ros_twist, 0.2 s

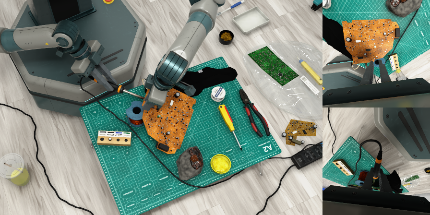R 358 -17 346, 44 31 -84, -58 81 0, 19. L 520 40 403, -22 -19 -96, 71 -70 -2, 20. Base. Camera 1090 -295 1584, -40 27 -88, 53 85 2

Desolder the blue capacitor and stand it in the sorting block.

right_twist: {linear: {x: 0.000, y: 0.002, z: 0.000}, angular: {x: 0.00, y: 0.00, z: 0.00}}
right_gripper: {position: 0.000}
left_twist: {linear: {x: -0.013, y: 0.117, z: -0.049}, angular: {x: -0.15, y: 0.13, z: -0.15}}
left_gripper: {position: 0.020}
cmd_vel: {linear: {x: 0.000, y: 0.000}, angular: {z: 0.00}}
